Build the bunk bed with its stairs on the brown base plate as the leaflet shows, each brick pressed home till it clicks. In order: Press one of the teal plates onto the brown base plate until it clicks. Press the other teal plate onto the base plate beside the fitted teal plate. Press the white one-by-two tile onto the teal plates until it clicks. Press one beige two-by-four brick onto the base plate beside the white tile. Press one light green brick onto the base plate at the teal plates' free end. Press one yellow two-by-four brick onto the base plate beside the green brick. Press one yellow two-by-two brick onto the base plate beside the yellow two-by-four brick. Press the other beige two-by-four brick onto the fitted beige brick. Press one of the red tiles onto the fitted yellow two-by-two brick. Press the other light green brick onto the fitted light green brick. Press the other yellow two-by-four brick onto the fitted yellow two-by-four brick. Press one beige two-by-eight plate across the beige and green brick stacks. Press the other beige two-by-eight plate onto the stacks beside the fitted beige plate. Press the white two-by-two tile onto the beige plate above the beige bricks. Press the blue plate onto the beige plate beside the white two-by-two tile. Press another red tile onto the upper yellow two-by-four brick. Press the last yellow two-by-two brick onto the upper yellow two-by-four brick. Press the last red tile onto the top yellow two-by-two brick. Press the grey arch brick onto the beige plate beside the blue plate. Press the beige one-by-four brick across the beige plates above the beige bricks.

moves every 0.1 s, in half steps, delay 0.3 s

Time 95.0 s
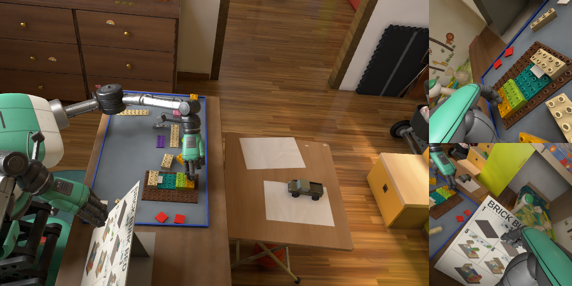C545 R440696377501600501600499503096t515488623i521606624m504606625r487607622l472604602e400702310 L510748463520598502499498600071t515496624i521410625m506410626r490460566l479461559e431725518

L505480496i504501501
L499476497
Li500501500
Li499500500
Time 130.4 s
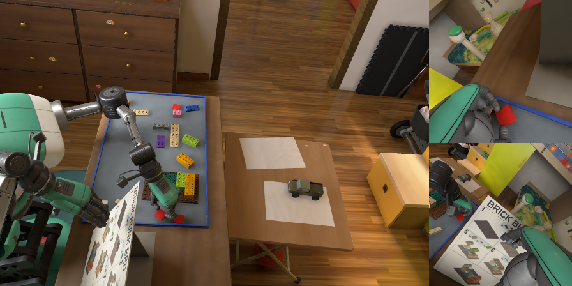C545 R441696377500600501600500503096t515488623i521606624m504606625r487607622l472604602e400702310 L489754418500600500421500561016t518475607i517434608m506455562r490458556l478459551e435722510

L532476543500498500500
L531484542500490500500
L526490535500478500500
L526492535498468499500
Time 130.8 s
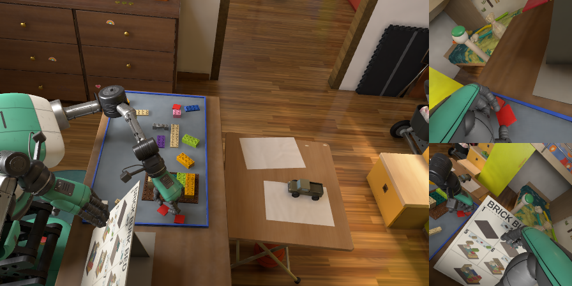C545 R441696376500600501600499503096t515488623i521606624m504606625r487607622l472604602e400702310 L492750421500600500421500561016t517475607i517433608m506455562r490457556l478458551e434721511

L528492538498464499500
L531494542498462499500e496480502
L532496540499460502500e497478498
L530498539497460501500
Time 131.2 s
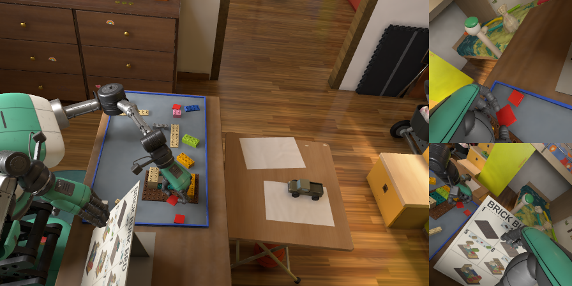C545 R441696376500600501600500503096t515488623i521606624m504606625r487607622l472604602e400702310 L498747429500600499413500550016t517475607i517433608m506455562r490457556l478458551e433720513

L528498538498462499500
L524504533500468500500
L519508526500474500500
L511514513500486500500
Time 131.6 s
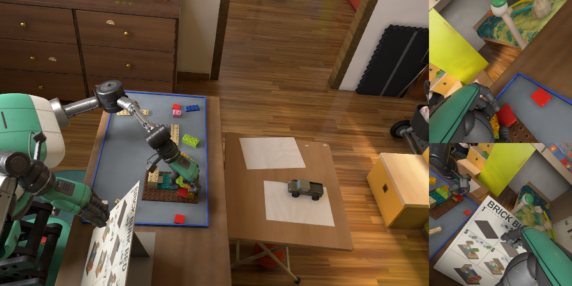C545 R441696377500600501600499503096t515488623i521606624m504606625r487607622l472604602e400702310 L505745437500600497403500524016t517475607i517433608m506455562r490457556l478458551e432717513

L503516507501494498500
L499514502
L500510500
L500506500
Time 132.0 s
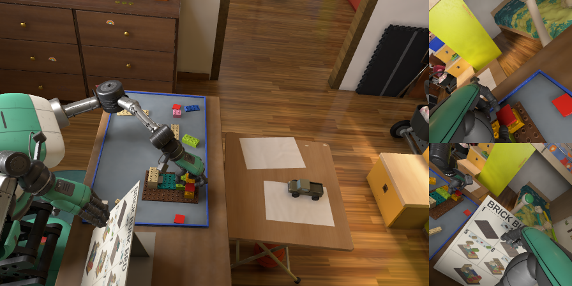C545 R441696376500600501600500503096t515488623i521606624m504606625r487607622l472604602e400702310 L510747442500600496400501505016t517475607i517433608m506455562r490457556l478458551e433717512

hold
hold
hold
L498506499498498499500
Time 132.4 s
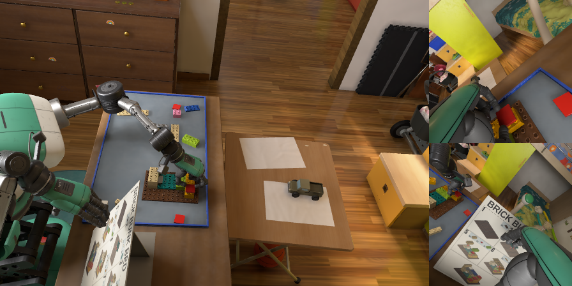C545 R441696377500600501600500503096t515488623i521606624m504606625r487607622l472604602e400702310 L510749443501600497400501505016t517475607i517433608m506455562r490457556l478458551e433718513

L497510498
L496514500
L497514501
hold
hold
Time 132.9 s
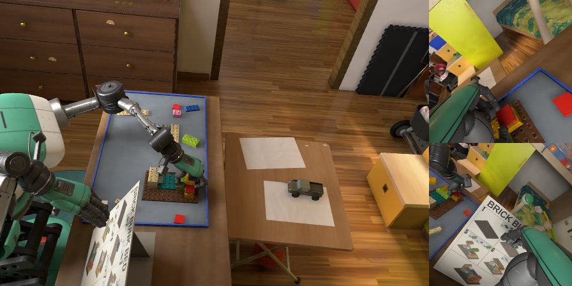C545 R441696377500600501600500503096t515488623i521606624m504606625r487607622l472604602e400702310 L510749442501600496400502504016t517475607i517433608m506455562r490457556l478458551e433718513

hold
L500504500t499494498i501507497
L500502500t500498499i501503499
Lt500501500i500499500
Lt500502500
L498496499t499503500i499498500
L499490497500498500500t500496499i500501499m500501512r500503511l501503509
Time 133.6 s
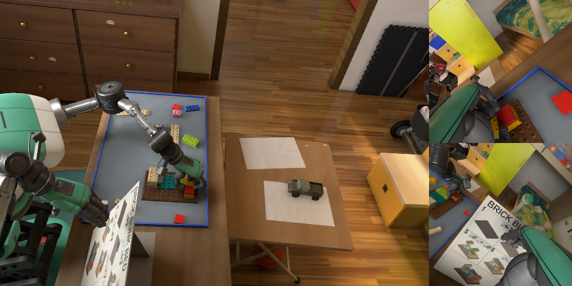C545 R441696377500600501600500503096t515488623i521606624m504606625r487607622l472604602e400702310 L509751442501600496400502504016t518475607i517433608m506455562r490457556l478458551e433719513

L500488493503494502500t500489499
L497494489507492504500t500488500i500501500r500502508
L497500489t500494500
L499502497504498500500t500501498i501505498m500500499r500500499l500500499
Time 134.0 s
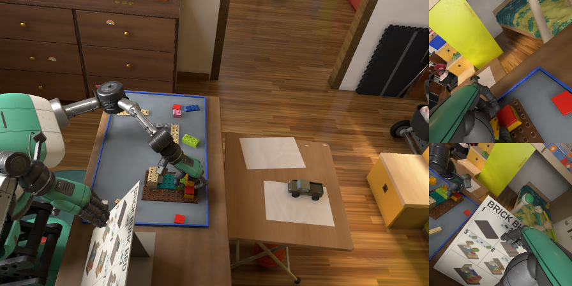C545 R441696377500600501600500503096t515488623i521606624m504606625r487607622l472604602e400702310 L509750442501600496400502503017t517477607i517432608m506456565r490458558l478459553e433718513

L500502500t500506500i500502500m500500501r500499500l500500499
L500502500500500500500t500501500i500504500m500500501r500500501l500500501
Lt500498501i500504501m500500501r500500501l500500501
Lt500496500
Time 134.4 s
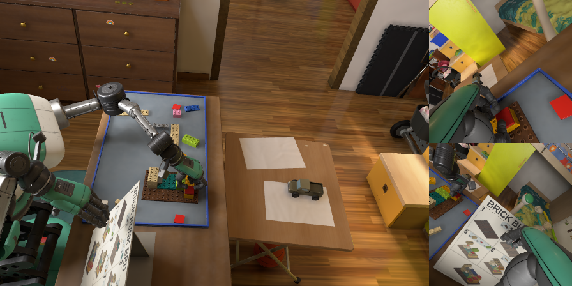C545 R441696376500600501600500503096t515488623i521606624m504606625r487607622l472604602e400702310 L509749441500600500400500500006t517467606i517434607m506456574r490460566l479461559e434717510

Lt500496500i500505500
Li501505500
Li501505500
Lt500498500i501505500
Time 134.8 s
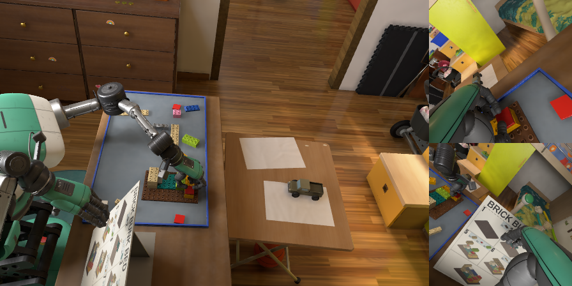C545 R441696377500600501600500503096t515488623i521606624m504606625r487607622l472604602e400702310 L509749441500600500400500500004t517467607i518439608m506457574r490460566l479461560e434717510

Lt500498500i500505500
Lt500497500i500504500
Lt500497500
Lt500496500
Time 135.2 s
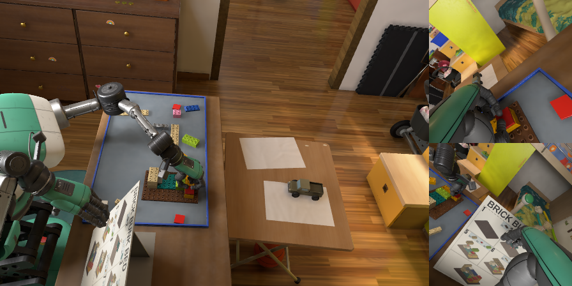C545 R441696377500600501600500503096t515488623i521606624m504606625r487607622l472604602e400702310 L509749441500600500400500500000t517464607i519445608m506457574r490460566l479461560e434717510

L498508499t500496500
L498514499t501498498i501503498r500500499
L497522501t501497497i501505497m500500497r500500497l501500497e498498503
L497526501t500498498i500504498
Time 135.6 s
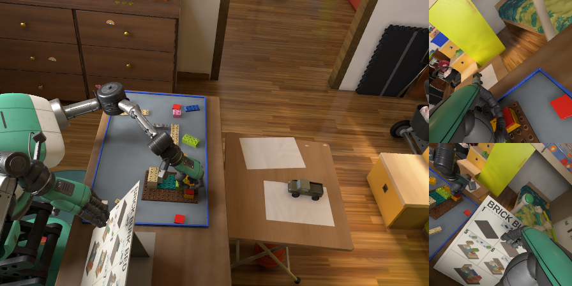C545 R441696377500600501600500503096t515488623i521606624m504606625r487607622l472604602e400702310 L509749441500600500400500500000t517461607i519448608m506457574r490460566l479461560e434717510

L497530501t501495498i501505498m500500497r500500497
L497532501t501489494i502511494m500500497r500500497l500500498
L497530501t503483489i504516490m500500497r500500497l500500498
L497526498i503516490
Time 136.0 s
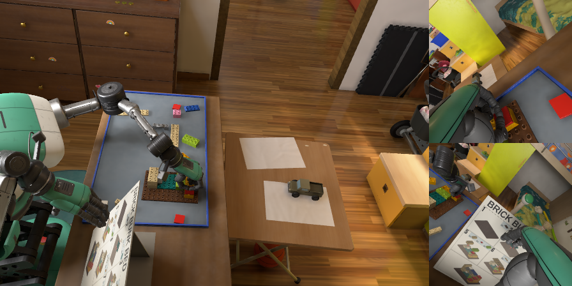C545 R440696376501600501600499503096t515488623i521606624m504606625r487607622l472604602e400702310 L509751441501600499400501500000t518460605i519449607m506457572r490460564l479461558e434717510

L498510499t502489493i502509494m500501500r499500500
L500492500t501500499i500497499m500500502r500500502l500500502
L500478500t500509502i498488502m500501504l500500504
L500470500t500511502i498488502r500500502
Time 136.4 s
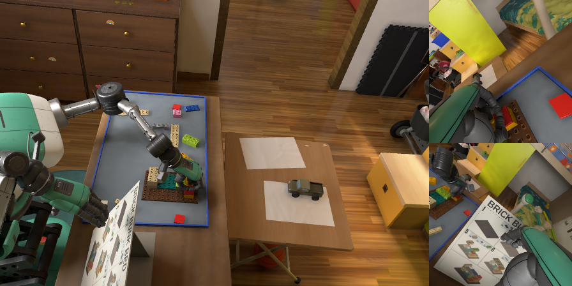C545 R440696376501600501600499503096t515488623i521606624m504606625r487607622l472604602e400702310 L509751441502600499400502499000t518459605i520449606m506457569r490460561l479461555e434718511

L497482501m500500502r500500502
Lt500504500m500499502r500500502
L500502500r500500502
hold
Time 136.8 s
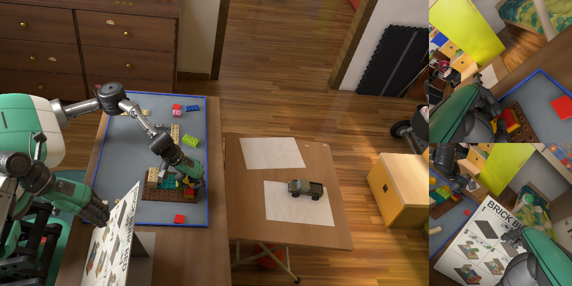C545 R441696377500600501600500503096t515488623i521606624m504606625r487607622l472604602e400702310 L509748441500600500400500500002t518466606i518440607m507458572r490460563l479461559e434716509

hold
L499494502
L499486502
L500480500
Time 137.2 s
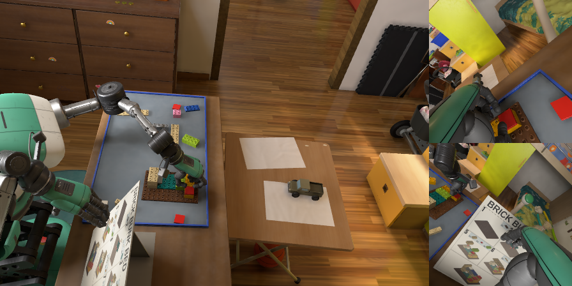C545 R441696377500600501600500503096t515488623i521606624m504606625r487607622l472604602e400702310 L509747441500600500400500500008t518470606i518437608m507457574r490460565l479461559e434716509

L500482500
L500490500
hold
hold
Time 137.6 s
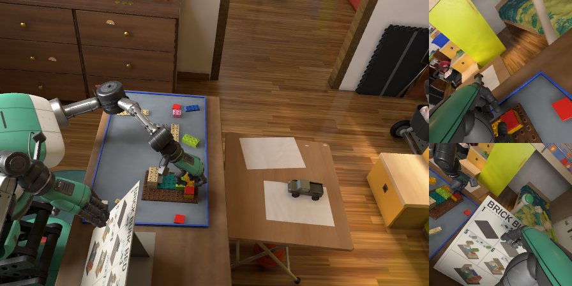C545 R441696377500600501600500503096t515488623i521606624m504606625r487607622l472604602e400702310 L509745441500600500400500500008t518470606i518437608m507457574r490460566l479461559e434715509

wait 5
Lt500501502i500499502m500500501
Lt500507509i499490511m499499509
Lt501518517i499476517m498486535
Lt500531516i502465513m499456548
Lt499530508i504472504m500442537
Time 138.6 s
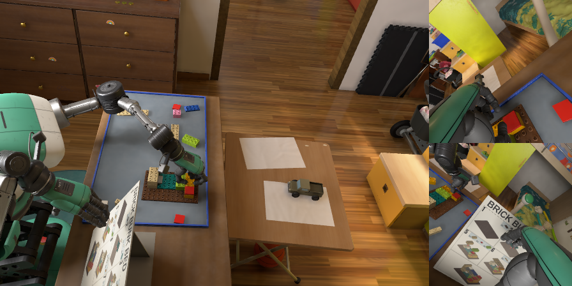C545 R441696377500600501600500503096t515488623i521606624m504606625r487607622l472604602e400702310 L509743441500600500400500500009t518470607i518436608m507457574r490460566l479461559e434714509

Lt498522500i504487499m501452514
Lt497512498i505494499m502476501
Lm501492499
hold
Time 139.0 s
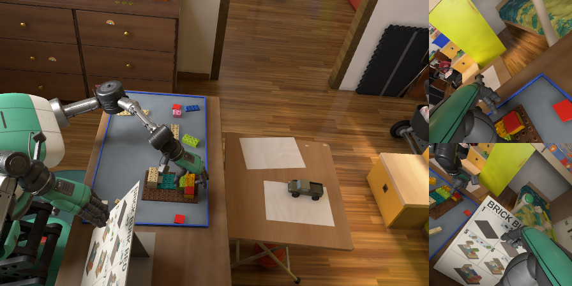C545 R441696377500600501600500503096t515488623i521606624m504606625r487607622l472604602e400702310 L509743441500600500400500500063t518495625i518404626m505430620r490460566l479461559e434714509

L499502502t500499500i501503501m500501500
L500500512500502500500t500493501i500510501m500507500
L498494527500506500500t500491501i500513501m500513500e487490520
L495492553500510500500t500492501i500505500m500512500
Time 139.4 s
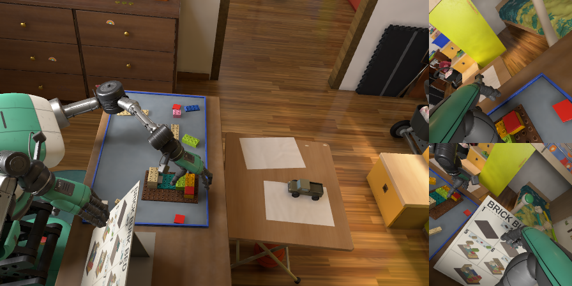C545 R441696377500600501600500503096t515488623i521606624m504606625r487607622l472604602e400702310 L509743441500600500400500500096t515512623i524394624m506394625r490460566l479461559e434714509

L493492577500514500500t500494500i500504500m500505500
L493496596500520500500t500498500i500501500
L495498605500522500500t500489501i500506500m500504500r500500499l500500499
L493500608500522500500t500498500i500499500m500501500r500500501l500500501e452512562
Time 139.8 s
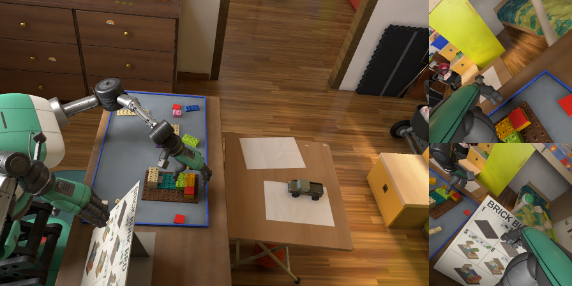C545 R441696376500600501600500503096t515488623i521606624m504606625r487607622l472604602e400702310 L509742444500600500400500502084t515504624i524406626m506404625r490460566l479461559e432714513

L493504608500522500500t500491500i500503500m500504500r500500499l500500499e451510557
L492504610500522500500t500503499i500499500m500499500r500500501l500500501e454510549
L492506610499522502500
L494508606498522499500
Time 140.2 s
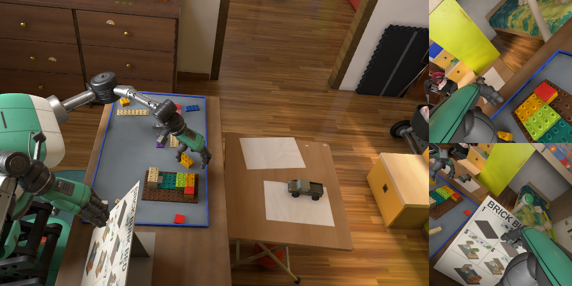C545 R441696377500600501600500503096t515488623i521606624m504606625r487607622l472604602e400702310 L509741467500600500402500518071t515495625i524409626m506409625r490460565l479461559e424718527

L493516604500520500500t500502500
L493518587500518500500
L495518565500514500500
L498518538500508500500
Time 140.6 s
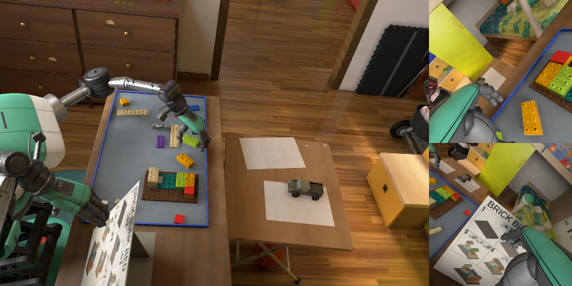C545 R441696377501600501600499503096t515488623i521606624m504606625r487607622l472604602e400702310 L508741490500600500406500533074t515497624i524409626m506409625r490460566l478461560e415721537

L498516518
L500514504
L498512499
hold
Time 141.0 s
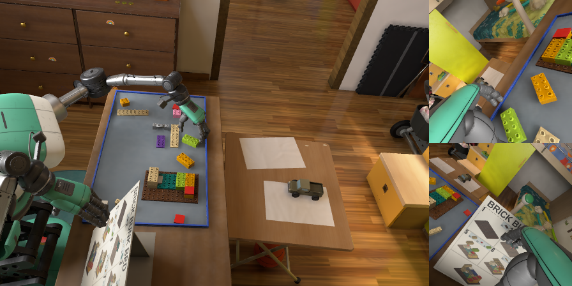C545 R441696377500600501600500503096t515488623i521606624m504606625r487607622l472604602e400702310 L508745504500600499410500543075t515498624i524409626m506408625r490460566l478461560e411724541

hold
hold
L500512500500502500500
L501522498
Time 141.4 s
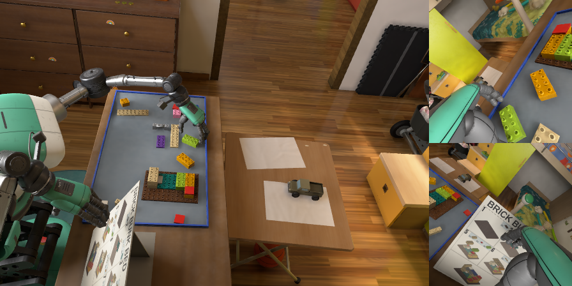C545 R441696377500600501600500503096t515488623i521606624m504606625r487607622l472604602e400702310 L508747505500600500410500543075t515498624i524409626m506408625r490460566l478461560e410725541

L500528500500502500500
L500528500501502498500e499498502
L500522500
L498512499
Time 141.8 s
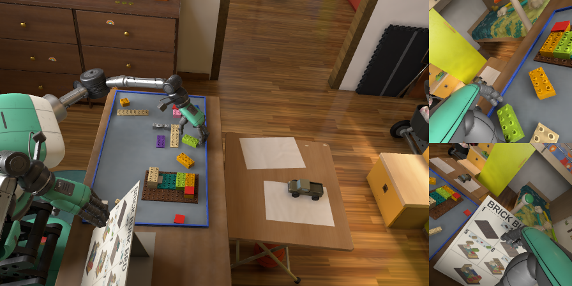C545 R441696377500600501600500503096t515488623i521606624m504606625r487607622l472604602e400702310 L508750505500600500410500544075t515498624i524409626m506408625r490460566l478461560e410726541

L498508499
L500504500
hold
Lt500494500i500504500m500505500
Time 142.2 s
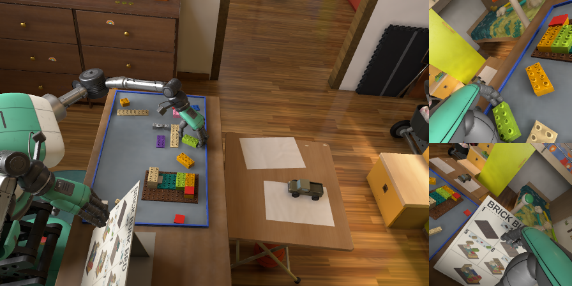C545 R441696377500600501600499503096t515488623i521606624m504606625r487607622l472604602e400702310 L508753505500600500410500544075t515498624i524409626m506408625r490460566l478461560e409727542

hold
Lt500494500i500504500m500505500
Lt500495500i500504500m500505500
Lt500495500i500504500m500505500
Lt499500500i500504500m500501500
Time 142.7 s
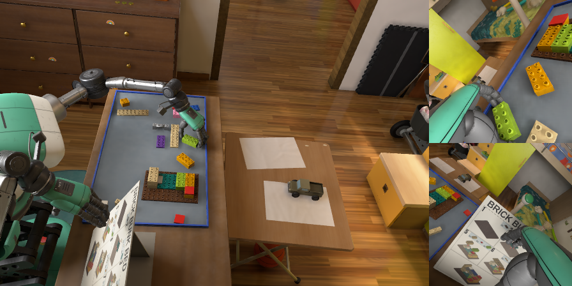C545 R441696377500600501600500503096t515488623i521606624m504606625r487607622l472604602e400702310 L508753505500600500410500544069t515495624i524411626m506411625r490460566l478461560e409727542

Lt500499500i500499500
Lt500492500i500502500m500503500r500500499l501500499
Lt501485499i500505500m500506499r500500497l501500497
Lt501483499i499508500m500509499
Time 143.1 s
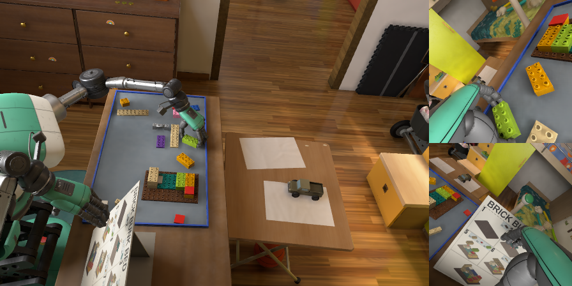C545 R441696377500600501600500503096t515488623i521606624m504606625r487607622l472604602e400702310 L508753505500600500410500544061t515492624i524415626m506415625r490460566l478461560e409727542

L500500500r500500497l501500497
L500494500t501484498i499509499m500510498r500500497l501500497
L500488500r500500497
L498480499r500500497l500500498
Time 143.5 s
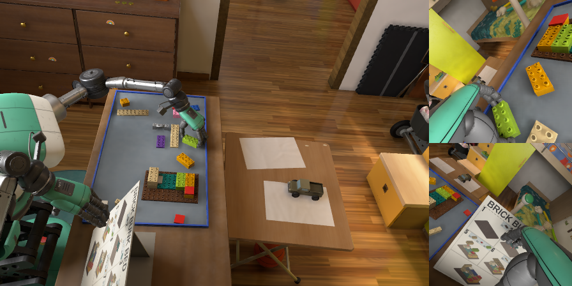C545 R441696377500600501600500503096t515488623i521606624m504606625r487607622l472604602e400702310 L508753505500600500410500544059t515489624i524415626m506415625r490460564l479461558e409727542

L498482499m500508499r500500497l500500498
hold
Lt501483499r500499498l500499498
hold
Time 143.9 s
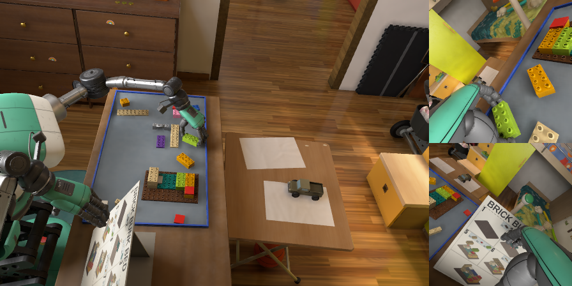C545 R441696377500600501600500503096t515488623i521606624m504606625r487607622l472604602e400702310 L508751505500600500410500544059t515490624i523416625m506416625r491460560l479461555e410726542

hold
L498490492500506500500r499499499l500499499
L498480480500512500500
L497476463500522500500
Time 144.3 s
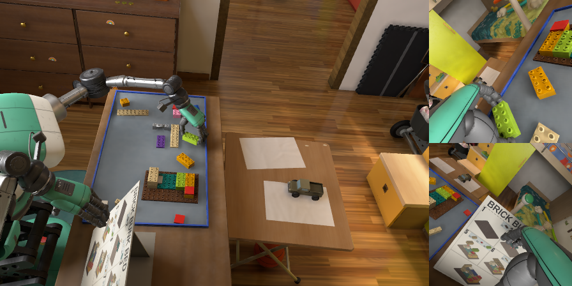C545 R441696377500600501600500503096t515488623i521606624m504606625r487607622l472604602e400702310 L508749505500600500410500544059t515490624i523416625m506416625r491460558l479460552e410726541

L496478449500530500500r500498499l500499499
L494482440502536501500
L495486436500540500500
L493490435499540502500e530488474
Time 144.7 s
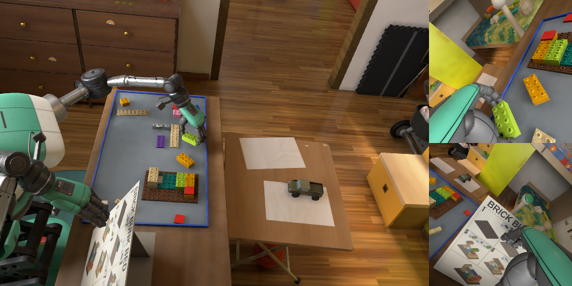C545 R441696377500600501600500503096t515488623i521606624m504606625r487607622l472604602e400702310 L508745499500600500416500554059t515490624i523416625m506416625r490459557l478459551e412725540

L493492435499540502500
L495490436500540500500
L493494435500540500500
L493496435500538500500
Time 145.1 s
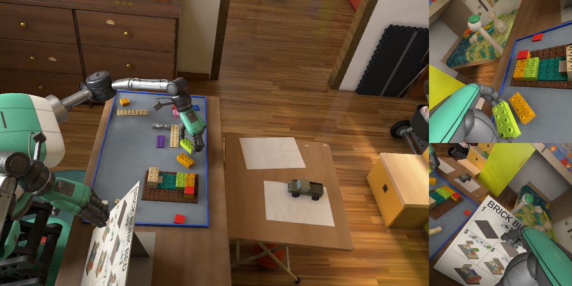C545 R441696377500600501600500503096t515488623i521606624m504606625r487607622l472604602e400702310 L506742486500600500434499575059t515490624i523416625m506416625r490457556l478458551e417724535

L495496436500538500500
L495498436500540500500
L493500435499540502500
L493500435499538502500e533488450
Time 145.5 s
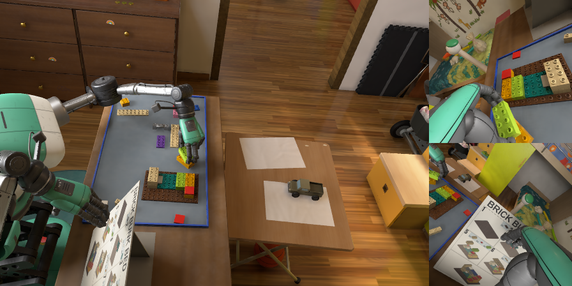C545 R441696377500600501600500503096t515488623i521606624m504606625r487607622l472604602e400702310 L504741474500600501455499589059t515490624i523416625m506416625r490457556l478458551e424723528

L494502438500536500500e530486451
L495504447500532500500e523490455
L496510460500524500500
L497512477498514499500
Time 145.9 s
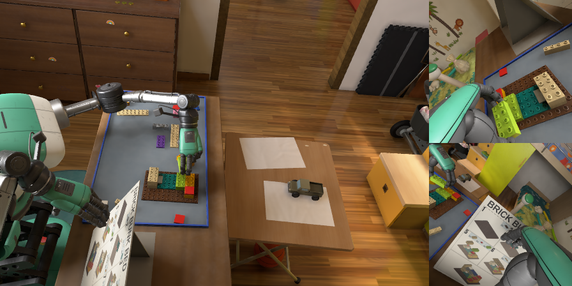C545 R441696377500600500600500503096t515488623i521606624m504606625r487607622l472604602e400702310 L502740459499600501485499599059t515490624i523416625m506416625r490457556l478458551e431723518

L498516492500506500500
L498514499500502500500
L498510499
hold
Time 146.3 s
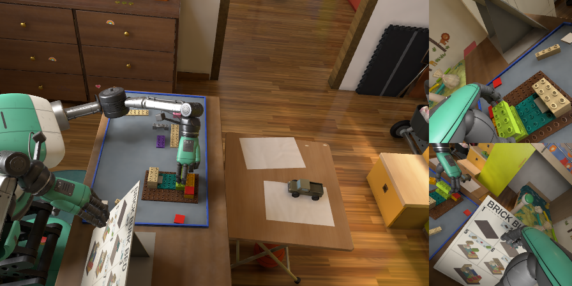C545 R441696376500600501600500503096t515488623i521606624m504606625r487607622l472604602e400702310 L501742452500600501500499600059t515490624i523416625m506416625r490457556l478458551e434722511

L500502500
hold
hold
L497510501501500498500
L496516500
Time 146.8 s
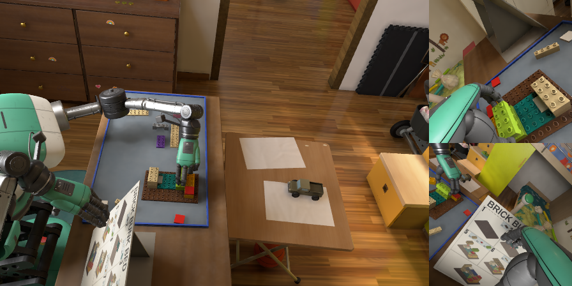C545 R441696377500600501600500503096t515488623i521606624m504606625r487607622l472604602e400702310 L501744452500600501501499600059t515490624i523416625m506416625r490457556l478458551e434723511

L497518501
L500514500
L500510500
Lt500483498i500507500
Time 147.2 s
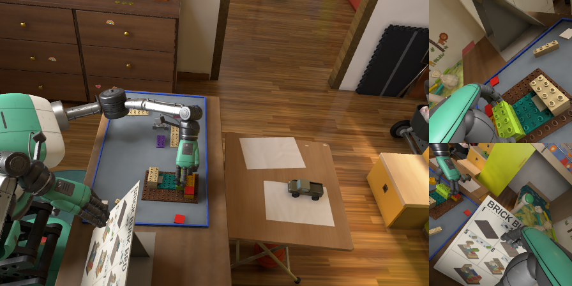C545 R441696377500600501600500503096t515488623i521606624m504606625r487607622l472604602e400702310 L501745452501600501501499600059t515490624i523416625m506416625r490457556l478458551e434724512

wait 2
L501506498
hold
L501504498
L501504498
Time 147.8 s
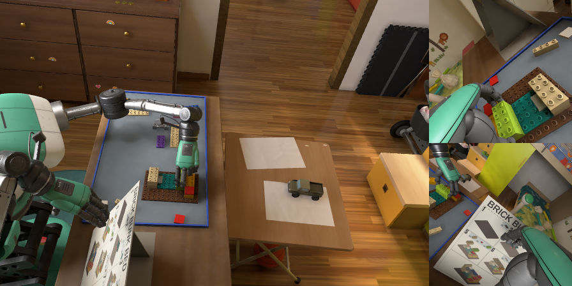C545 R441696377500600501600500503096t515488623i521606624m504606625r487607622l472604602e400702310 L501746452501600501500499600059t515490624i524416625m506416625r490457556l478458551e434725512

hold
L501506498
L500506500500498500500
hold
hold
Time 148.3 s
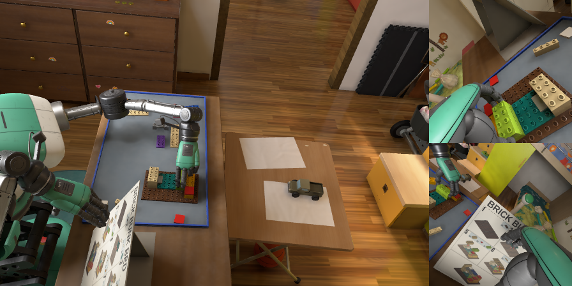C545 R441696377500600501600500503096t515488623i521606624m504606625r487607622l472604602e400702310 L501746452501600501500499600059t515490624i524416625m506416625r490457556l478458551e434725512

Lt501487499i500506500m499506499
L500504500t500496500i500502500m500502500
Lt500501500i500499500m500499500
L500500500t500501500i500499500m500499500
L500478500t500501500i500498500m500498500
L501458503501500498500t500502500i500497500m500498500
L498462518505502489500t500505500i500495500m500495500r500501501l500501501
L498486538508502479500i500497500m500497500r500503503e478484536
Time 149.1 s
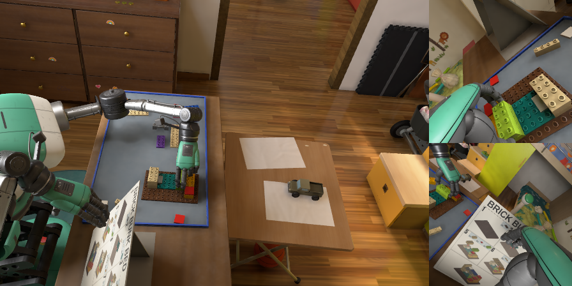C545 R441696376500600501600500503096t515488623i521606624m504606625r487607622l472604602e400702310 L501746452500600501500499600062t515492624i524415625m506415625r490457556l478458551e434725512

L499500551508502475500t500503500m500498500r500502506l500501504
L500504549507502476500l501503505
L501512529504500486500r500500503l501501506
L499520509t500499500r500500502
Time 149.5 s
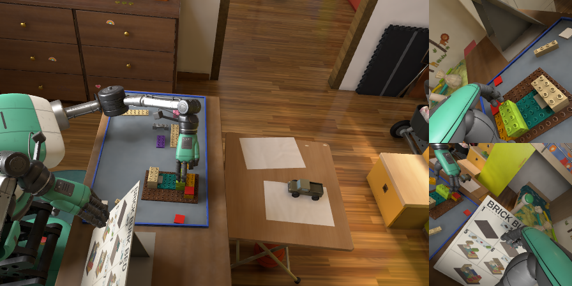C545 R441696376500600501600499503096t515488623i521606624m504606625r487607622l472604602e400702310 L502740455508600504500496600070t515496624i524410625m506411625r490459557l478459551e433722514

L497530501r500500502l500499503
L498536503i500499500r500500502l500500502
L499542506r500500502
L501546505r500500502
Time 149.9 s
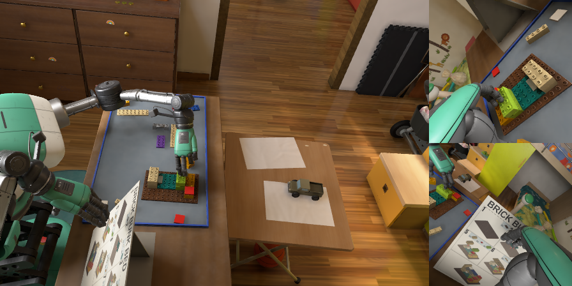C545 R441696377500600501600500503096t515488623i521606624m504606625r487607622l472604602e400702310 L503741462519598506500494600071t515497624i524411625m506410625r490460562l479461558e429723521

L502546504
L505540503
L504518500i503499501
L507496497i503499502
